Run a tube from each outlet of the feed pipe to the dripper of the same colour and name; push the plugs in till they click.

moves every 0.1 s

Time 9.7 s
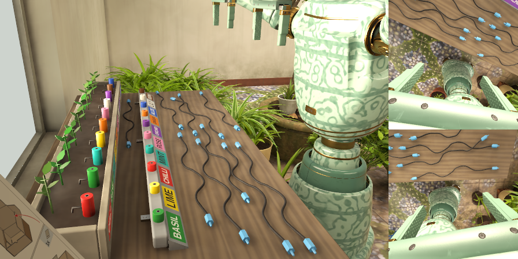C522 R525525573500600500465500594110e538492640 L549527479501600500464500593110e607486438

L501499500
R501499500 B501499499
R501499500 B503497497
L500500501 B507495495
B510492492
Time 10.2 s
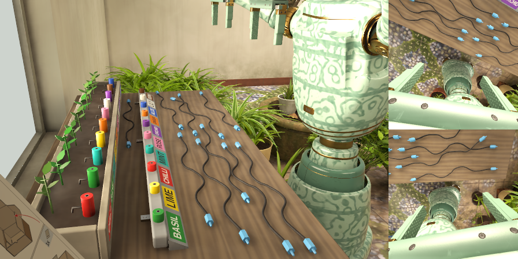C522 R523525574499600500466500594110e537491642 L547527481501600500465500594110e605485439

B514489490
B516486488
B518484486
B520483484
B522482483
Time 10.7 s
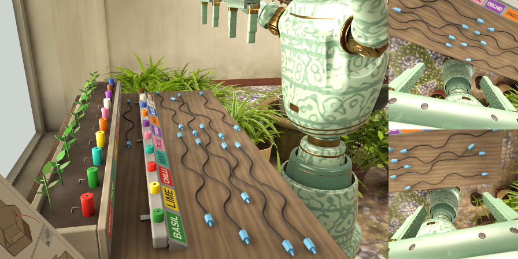C522 R512525585500600500471500596110e530491651 L531527491501600500470500595110e588485445

B523481482
B523480481
B523480481
B523481482
B522482483
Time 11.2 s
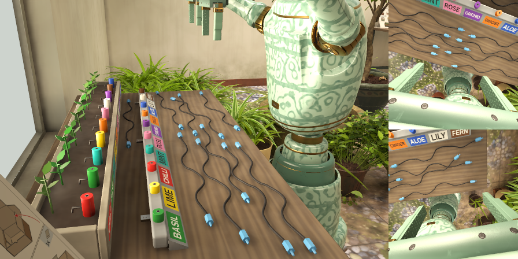C522 R499525600500600500477500597110e521491664 L511527504501600500476500597110e565485455

B520483484
B518485486
B516487488
B513489490
B510491492
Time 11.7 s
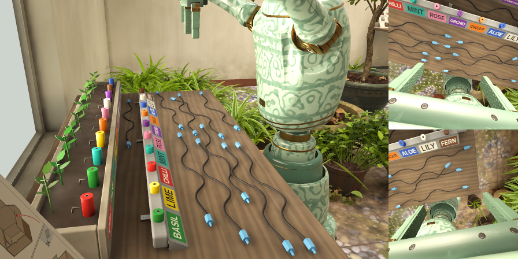C522 R490525610500600500482500598110e515491674 L497527514501600500481500598110e548485463

B507494495
B504498497
hold
hold
hold
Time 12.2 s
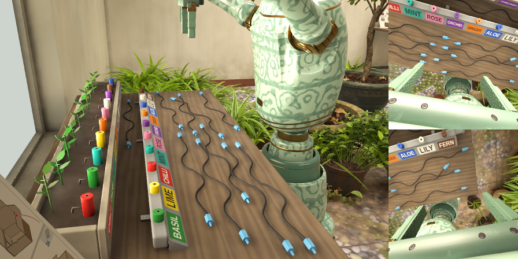C522 R489525612500600500483500598110e514491676 L496527515501600500481500598110e545485465

hold
hold
hold
hold
R500503500 L500503500
R499510500e498507500 L499510500e501503500
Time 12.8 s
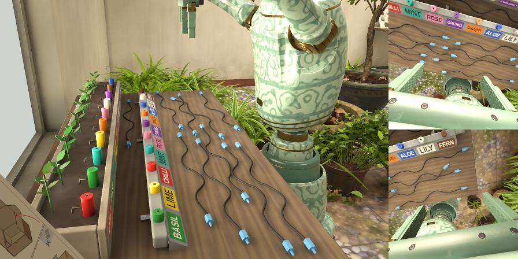C522 R489526612500600500483500598110e513492676 L495527516501600500481500598110e545486465

R499517500500500499500e497515501 L499518500e501508500
R499523500e494522501 L499523500500500499500e499514499
R499528500e493525502 L499527500e497518497
R500526500e493524503 L500525500e497518496
R501520500e494521502 L501520500e497516497
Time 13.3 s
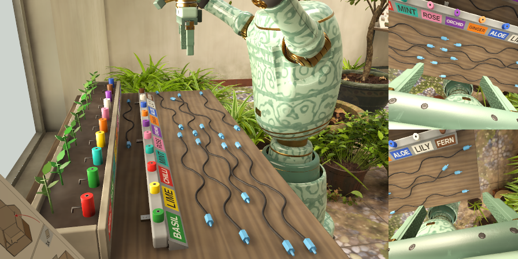C522 R488539612501600500483500598110e510503677 L495541516502600500481500598110e543493464

R501516500e495519501 L501517500e497516497
R501518500e494521501 L500518500e497518496
R501521501e493523502 L499522499e496519497
R501520501e493522502 L499521499e499515498
R502517500e493521501 L500520500e500513499
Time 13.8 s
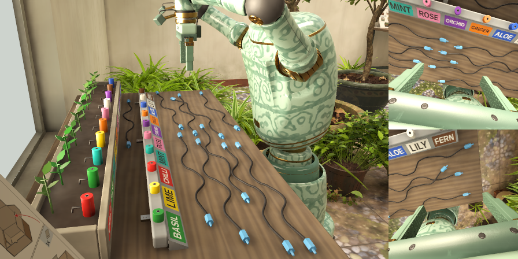C522 R488549612500600500483500598110e507515678 L494552515502600500481500598110e542502462

R503512500e494519500 L499517500e497515499
R503506501500500501500e497511500 L498510500
hold
hold
R501500500
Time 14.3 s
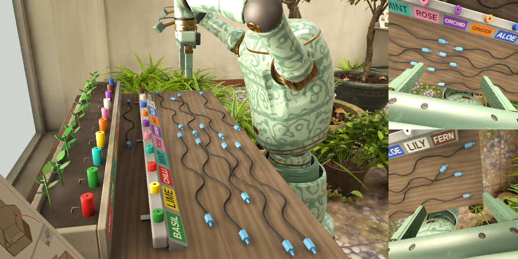C522 R489552612499600500483500598110e506520678 L494556515502600500481500598110e541506462

hold
hold
L501500500
R501500499499499499500
R501502496498498498500
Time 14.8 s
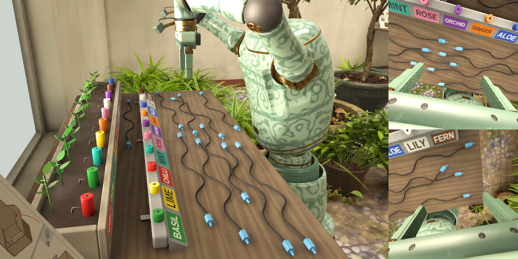C522 R489553612500600500482501598110e506520678 L494556515502600500481500598110e541507462

R501503494497497498500
R502503491495495497500e500501501
R503504488493494495500
R503504486492494494500e498503500
R503505483490493494500e499502500
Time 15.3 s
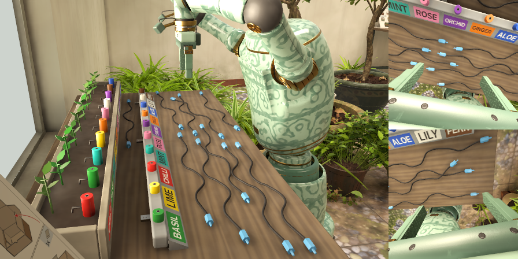C522 R490555606508599490474512596110e504521678 L494556515502600500481500598110e541507462

R505504479487493493500e498504500
R506503476485494492500e497507501
R506501473483495491500e497507501
R505498470480496490500e496508500
R504494467478497489500e496509501
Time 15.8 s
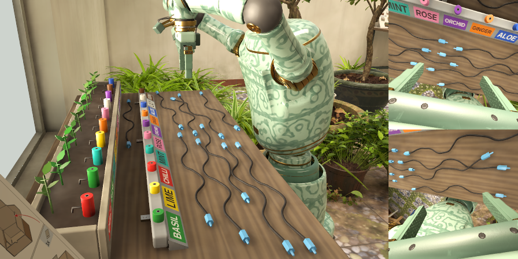C522 R492556593526590464468543585110e503524678 L494556515502600500481500598110e541507462

R502490465476500489500e496510501
R499486463474503488500e496511501
R493481462473506487500e497510502
R485477463472510487500e495511500
R476475466472515486500e496511501
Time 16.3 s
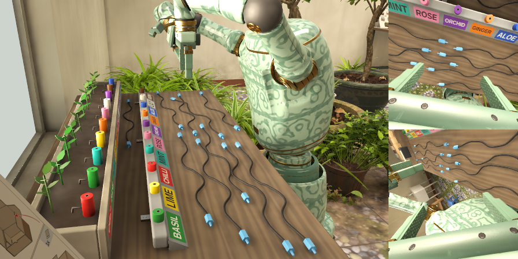C522 R490548573538557427487582556110e500529677 L494556515502600500481500598110e541506462

R465474470473520485500e497512502
R453476476475525484500e497513502
R443481482478529481500e497511501
R439490488482531475500e496510499
R446501488488531463500e494508495
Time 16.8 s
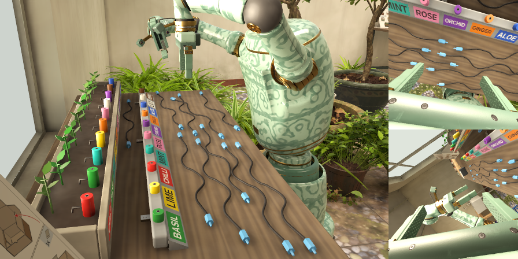C522 R464538561508511401535593513110e498534677 L494556515502600500481500598110e541507462

R466511483493525451500e493501491
R490515478496517446500e493494488
R505517477497512446500
R511518478498510447500
R511518481498511449500
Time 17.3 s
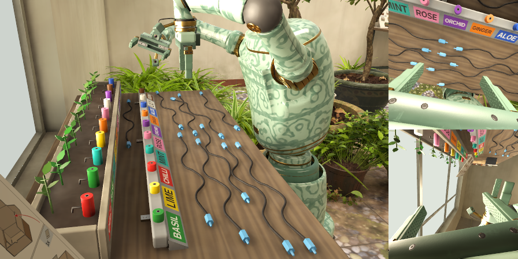C522 R458546550484511402596525487110e494532670 L493557515502600500481500598110e541507462

R506516486497515450500
R496512492496520451500e497491490
R485506500495527452500e499486490
R476500509494533454500e501485493
R474498518493536458500e503486495 Le500500500
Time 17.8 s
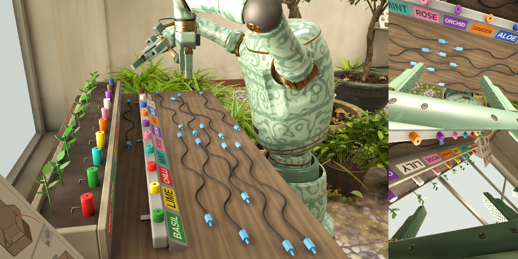C522 R453551547460527412565441452110e493526665 L494557515502600500481500598110e541506462

R477499525493537461500e504486495
R485504528494537464500e504487496
R493507530496536466500e504487496
R501513531498534469500e503489495
R506519532501532472500e501492494
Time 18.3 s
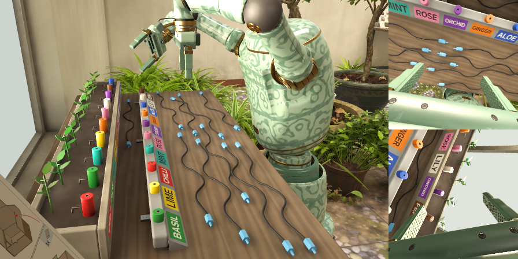C522 R446553561439553441485419443110e495519663 L494556515502600500481500598110e541507462

R511526533505530474500e500493493
R515528533508528477500e499493490
R518527533510525480500e499494491
R519525533512523482500e498495490
R520521531513520484500e497497490
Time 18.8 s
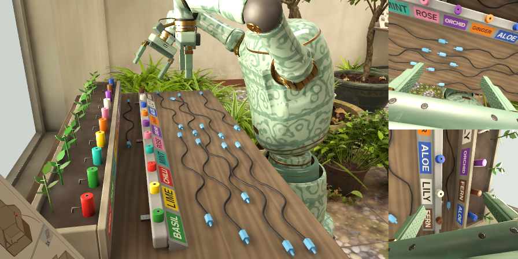C522 R454569580449584485425447461110e495517659 L494556515502600500481500598110e541507462

R520517528512518486500e497498491
R520513526512516489500e498497491
R518509523512513491500e498497491
R516505520511511492500e498498492
R513503517509509494500e499498495
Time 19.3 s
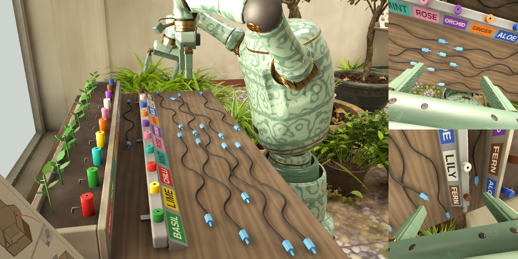C522 R464575593466593516408471475110e494515656 L494556515502600500481500598110e541507462

R511501514508507495500e499498494
R509500511507506496500e499498494
R507500508505504498500e499500497
R505500506504503499500e499500498
R503499504
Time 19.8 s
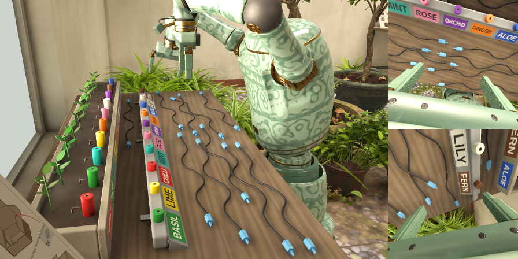C522 R468576599474592529404478482110e494515654 L494556515502600500481500598110e541507462

R502499502501501499500
hold
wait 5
R501499500
hold
hold
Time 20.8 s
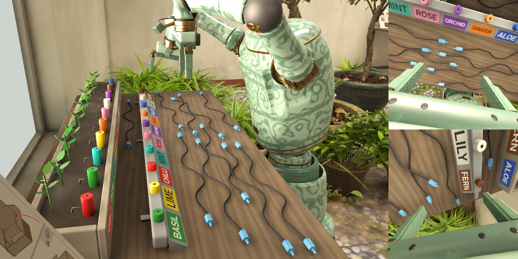C522 R468575600475592530404479482110e494515654 L494556515502600500481500598110e541507462

R492499498500500500460 L491504493500505499460
R484500497500500500460 L481508485499510498460
R480501496500500500460 L475511481497515497460
R480500496500500500466 L475511483496518497465
R481499497 L477510484497518497500
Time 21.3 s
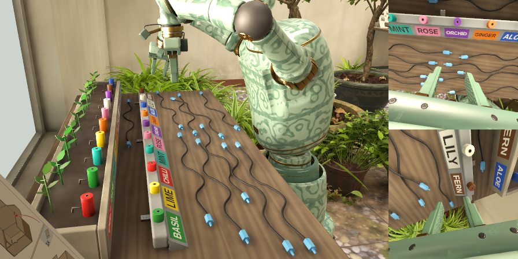C522 R461576598475592530404480483036e492517651 L484561508506600496502503600037e535512462

R482500497 L479509485497518497500
R483500496 L481509486496519498500
R485499497 L482508487496519498500
R486499498 L483507488497519497500
R486500497 L484507488497518497500
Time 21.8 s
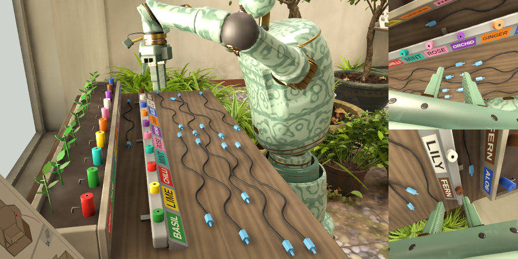C522 R451576596475592530404480483036e489520647 L473566500509599489537507593037e527519465

R486500497 L485508489496518498500
R487500498 L486508489496519498500
R488499498 L486507489497519497500
R488500497 L486507489497518497500
R487501497 L487507490497518497500
